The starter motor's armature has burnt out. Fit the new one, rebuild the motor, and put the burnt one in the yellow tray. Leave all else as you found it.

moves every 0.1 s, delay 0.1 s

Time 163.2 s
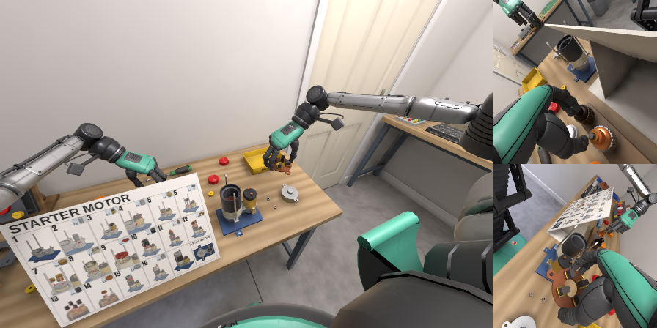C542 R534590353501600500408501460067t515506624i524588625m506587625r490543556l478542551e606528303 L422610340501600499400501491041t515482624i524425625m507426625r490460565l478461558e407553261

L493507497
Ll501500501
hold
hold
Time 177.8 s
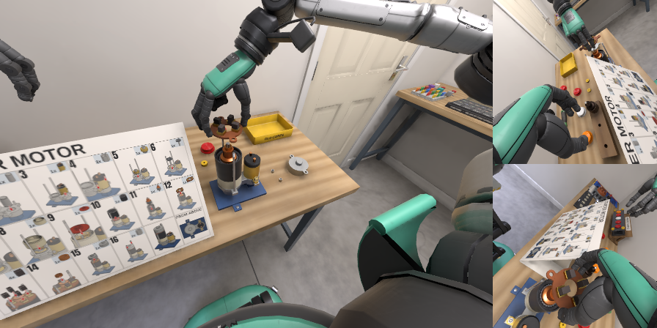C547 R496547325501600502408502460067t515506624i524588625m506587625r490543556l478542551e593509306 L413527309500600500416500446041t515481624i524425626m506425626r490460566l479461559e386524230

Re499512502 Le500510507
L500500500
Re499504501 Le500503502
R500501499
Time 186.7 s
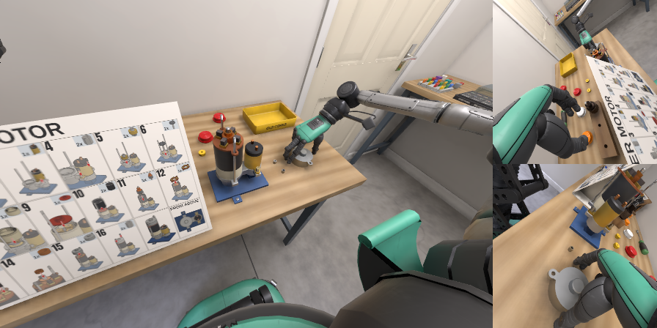C548 R558597350498600500408498461096t515491624i524602626m506602625r490540566l479539560e615530291 L414520307500600500416500446041t515481624i524425626m506425626r490460566l479461559e387520229

hold
R500499500500499499500t500507501i500496500m500495500
Rt500513501i500491500m500489500
R500499500t500512500i500490500m500488500
Rt499509500i500490500m500488500
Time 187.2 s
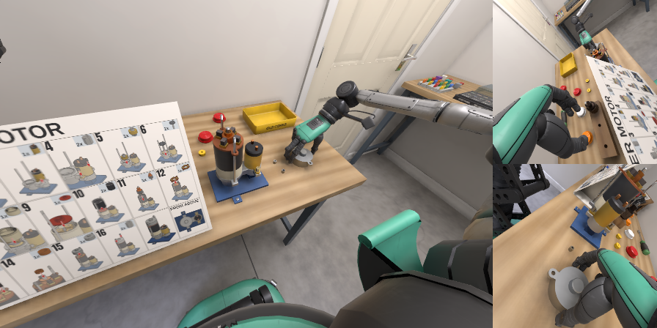C548 R558597350499600500408499461075t516502625i524593626m506592625r490540566l479539560e615530291 L414520307500600500416500446041t515481624i524425626m506425626r490460566l479461559e387520229

R501499499500501500500t499503500i500491500m500495500
Rt500497500i500497500m500495500
R500500500t500502500i500502500m500499500
Rt501511500i499500500m500497499r500500498l500501498
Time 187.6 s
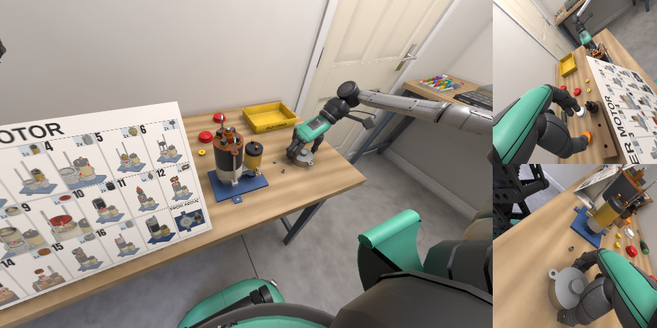C548 R558597350499600500408499461070t515502625i524588626m506586626r490540566l479539560e615530291 L414520307500600500416500446041t515481624i524425626m506425626r490460566l479461559e387520229

Rt501519499i499495500m500495499r500500497l501500497
Rt501518499i499493500m500492499r500500497l501500497
Ri500491500m500489499r500500497l501501497
Rt500516499r500500497l501500498
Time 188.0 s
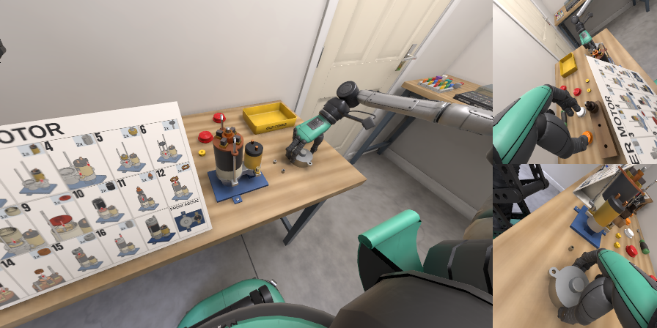C548 R558597350499600499408499461066t516507625i524588626m506587625r490540563l479539556e615530291 L414520307500600500416500446041t515481624i524425626m506425626r490460566l479461559e387520229

R500498500r500500497l500500498
R500490500t500517499r500500497l500500498
R500480500
R499467500r500501497l500501498
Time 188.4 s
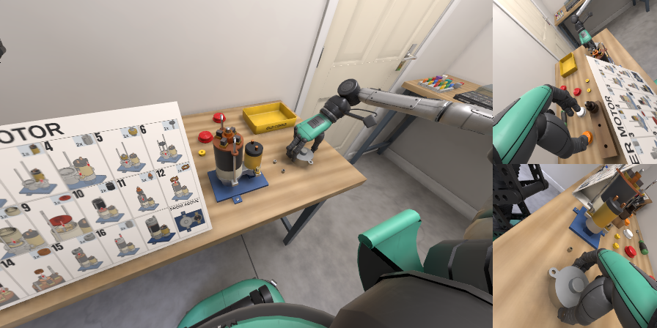C548 R558595350499600499408499461066t516506625i524588626m506587625r491540559l479540554e615530290 L414520307500600500416500446041t515481624i524425626m506425626r490460566l479461559e387520229

R498455499
R496447498
R494444497r499501499l500501499
R492443497e497487503 Le499500500
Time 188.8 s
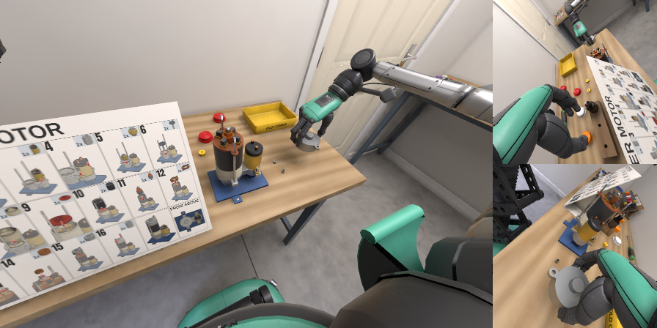C548 R557573349499600500408499461066t515506625i524588626m506587625r490541557l479541552e616528289 L414520307500600500416500446041t515481624i524425626m506425626r490460566l479461559e387520229

R490443496499499500500
R484445494t500517499r500502499
R476451490
R465461485
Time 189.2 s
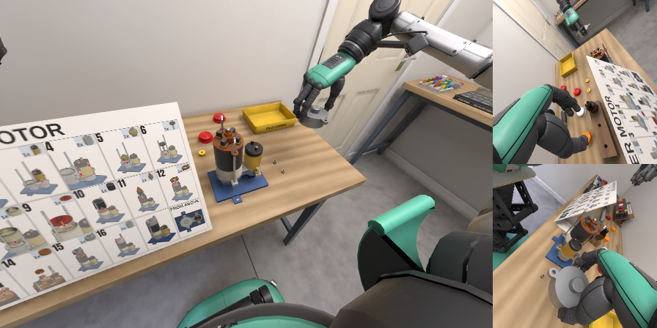C548 R550550346500600499408499461066t515506625i524588626m506587625r490543556l478541551e613522292 L414520307500600500416500446041t515481624i524425626m506425626r490460566l479461559e387520229

R457472481e490486508
R451483478e489484508
R448492477500499501500
R447498477
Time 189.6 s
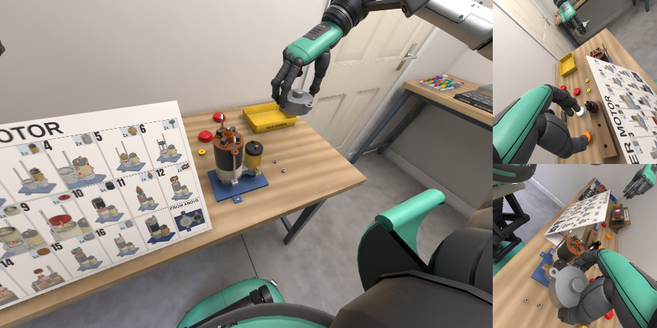C548 R530541337500600499408500460066t515506625i524588626m506587625r490543556l478541551e609516295 L414520307500600500416500446041t515481624i524425626m506425626r490460566l479461559e387520229

R447500476
R447500476e481487513
R448500477e478484513
R454501480e478486512
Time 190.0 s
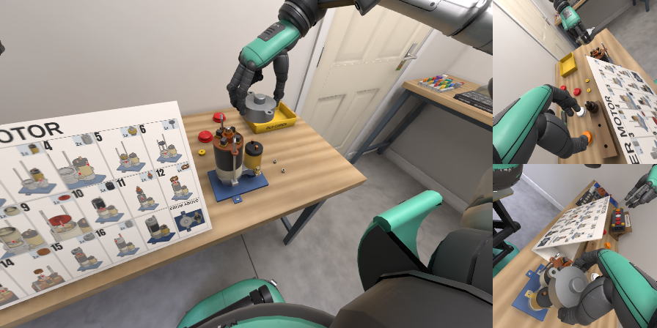C548 R508542327500600499408500460066t515506625i524588626m506587625r490543556l478541551e600510301 L414520307500600500416500446041t515481624i524425626m506425626r490460566l479461559e387520229

R462503483e480489510
R477508490
R491513496
R499514500
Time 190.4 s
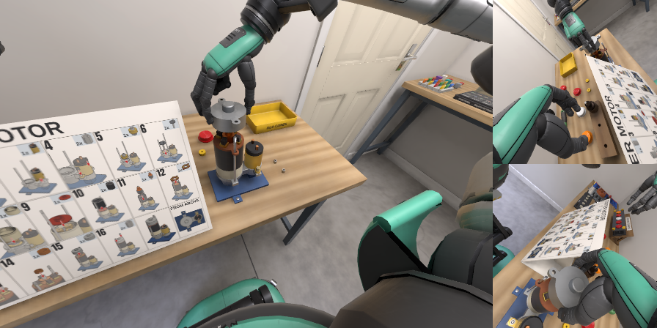C548 R498545322500600499408500460066t515506625i524588626m506587625r490543556l478541551e595507304 L414520307500600500416500446041t515481624i524425626m506425626r490460566l479461559e387520229

R501512500
R501507500
hold
hold
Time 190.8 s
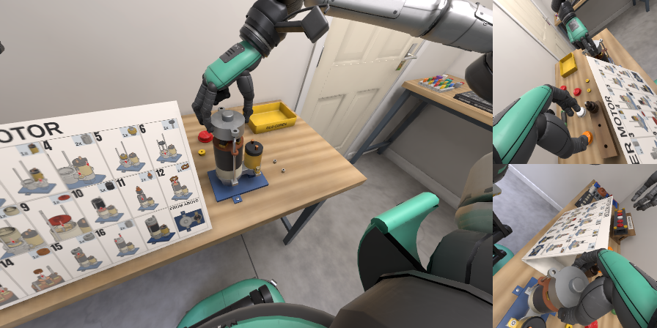C548 R498548323499600499408499460066t515506625i524588626m506587625r490543556l478541551e595509304 L414520307500600500416500446041t515481624i524425626m506425626r490460566l479461559e387520229

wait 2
R500500500
R500501500
R500502499
R500503499
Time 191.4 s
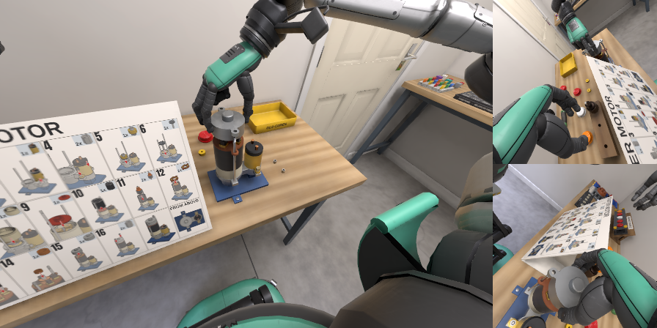C548 R498549323499600499408499460066t515506625i524588626m506587625r490543556l478541551e595509304 L414520307500600500416500446041t515481624i524425626m506425626r490460566l479461559e387520229

R500504500
R500504500
R500505500
R500505500
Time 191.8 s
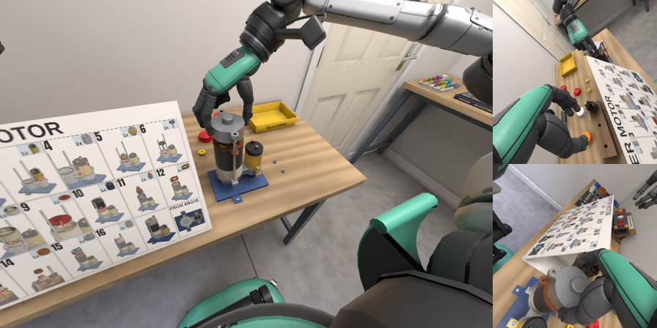C548 R497550323499600499408499460066t515506625i524588626m506587625r490543556l478541551e596510304 L414520307500600500416500446041t515481624i524425626m506425626r490460566l479461559e387520229

R501506500
R501506499
R500505499
R500505500
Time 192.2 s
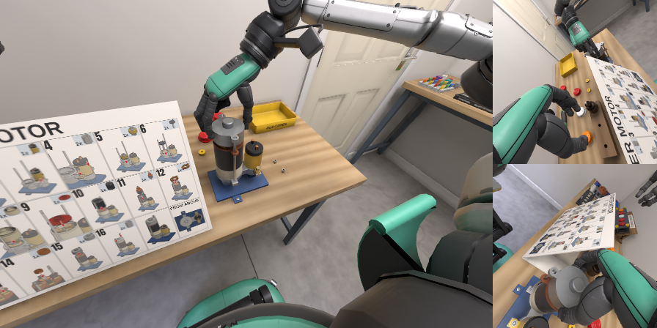C548 R498553323499600499408499460066t515507625i524588626m506587625r490543556l478541551e596511305 L414520307500600500416500446041t515481624i524425626m506425626r490460566l479461559e387520229

R500504500
hold
hold
hold
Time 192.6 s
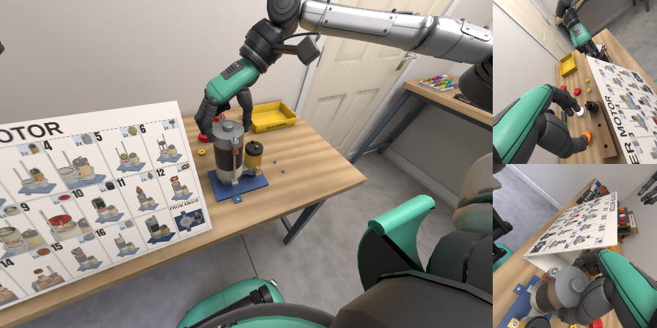C548 R497555323499600499408499460066t515506625i524588626m506587625r490543556l478541551e596511305 L414520307500600500416500446041t515481624i524425626m506425626r490460566l479461559e387520229

R500500500t499509500i499496500m500495500
R500499500500499500500t500501500i500500501m500499500
R500495500t500499500i500501500m500501500
R500490500t500498500i500501500m500501500e500494498
R500485500t500498500i500502500m500502500e500491497
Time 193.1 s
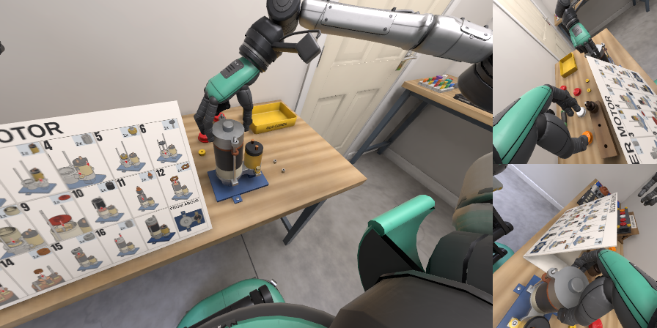C548 R497553323499600499409499459069t515504625i524589626m506589626r490543556l478541551e596510305 L414520307500600500416500446041t515481624i524425626m506425626r490460566l479461559e387520229

R500483499t500498500i500503500m500503500
R500482499t500495500i500505500m500506500r500499504l500499502
R500483500t500495500l500498505
R500489500r500497504
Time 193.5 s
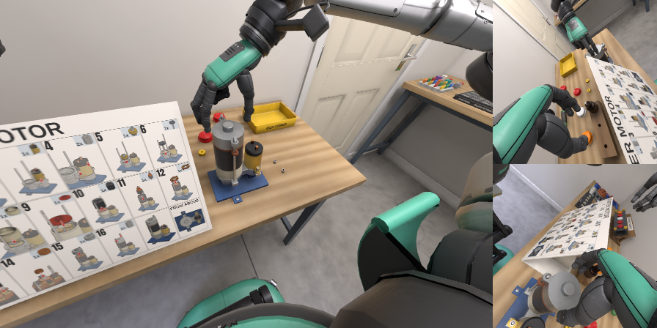C548 R497546323499600499409499459079t515500625i524594626m506594626r490542559l478540554e595508304 L414520307500600500416500446041t515481624i524425626m506425626r490460566l479461559e387520229

Rr500499505
Rr500499505l501500502
Rr500500504
Rl500500502
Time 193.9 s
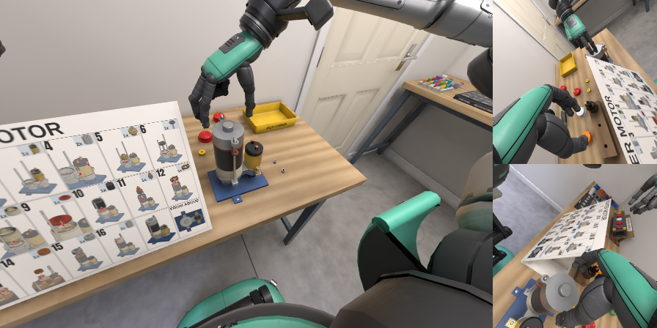C548 R497545323499600499409499459081t515498625i524595626m506595626r490540565l479539557e595508304 L414520307500600500416500446041t515481624i524425626m506425626r490460566l479461559e387520229

Rr500500501l500500502
Rr500500501
hold
R500500500
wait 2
R509499505500498500500t500505500i500497500m500495500
R519499510500495500500t500511500i500491500m500489500
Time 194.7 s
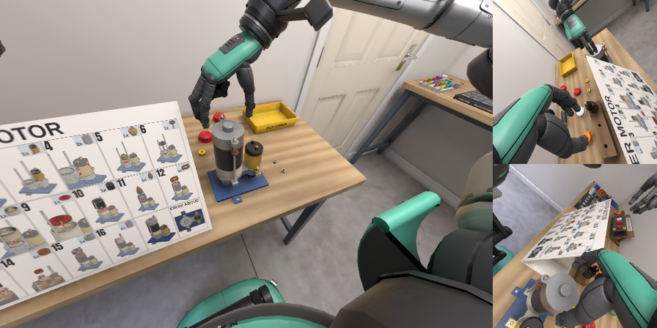C548 R498545323499600499409499459081t515498625i524595626m506595626r490540566l478539559e595508304 L414520307500600500416500446041t515481624i524425626m506425626r490460566l479461559e387520229

R529498516500493500500t500511500i500491500m500488500
R537498521500491500500t500511500i500491500m500488500e510506495
R542498525500489500500t500510500i500491500m500488500
R544500526501488500500t500510500i500491500m500487500
